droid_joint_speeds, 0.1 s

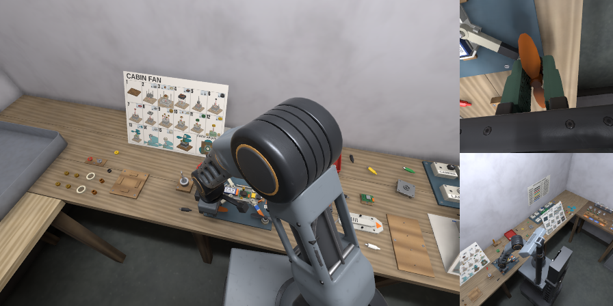R joints -48 30 124 0 26 143, 307 274 71, 0 1 -100, -100 9 0, 17. Torso joints 527. Base. Head 8 52. Camera 14 177 748, 61 9 -79, 14 -99 0

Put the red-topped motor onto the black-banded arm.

[0.03, 0.24, -0.29, -0.01, 0.04, -0.02, 0.86, 0.001, 0.000, 0.000, 0.00, 0.00, 0.00]
